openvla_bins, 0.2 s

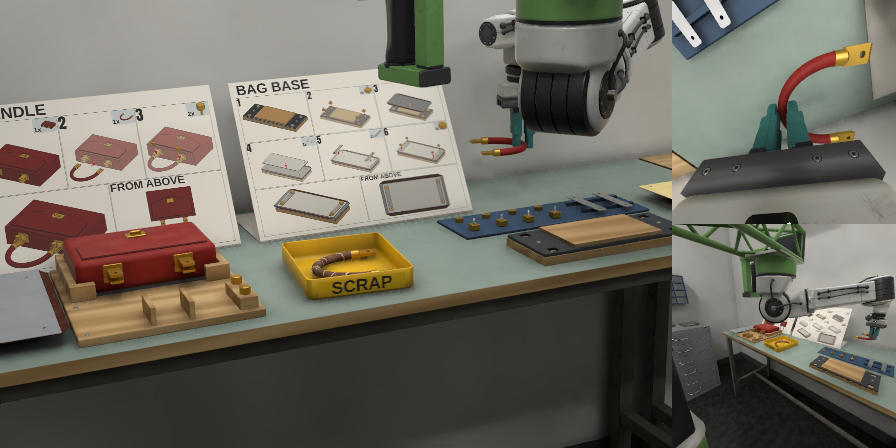R 372 -164 2170, 4 96 28, -99 7 -9, 14. Base. Camera 563, -4 -96 -28

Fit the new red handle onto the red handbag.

128 127 128 128 128 128 33 128 128 128
